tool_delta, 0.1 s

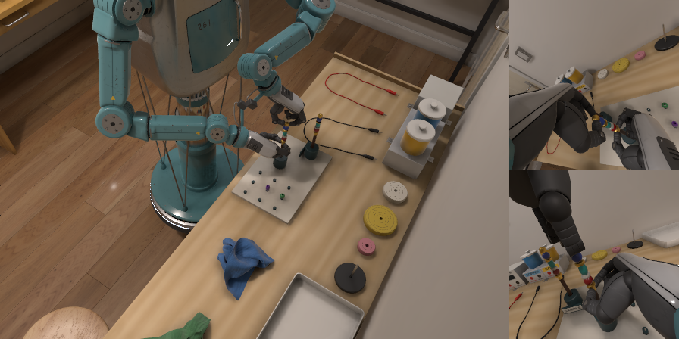R 146 1026 847, 70 50 51, 59 0 -81, 1, tips 19 35 106, 19 55 108, 6 45 62. L 142 942 849, 0 100 0, -100 0 6, 3, tips 17 -34 107, 18 -60 108, 6 -43 74. Base. Camera 1133, 4 81 59, 100 -5 0

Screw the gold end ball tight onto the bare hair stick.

R499500500500500500499t502507496i502493496m500500500 L500500500500500500501t500504500i501505500m500500500
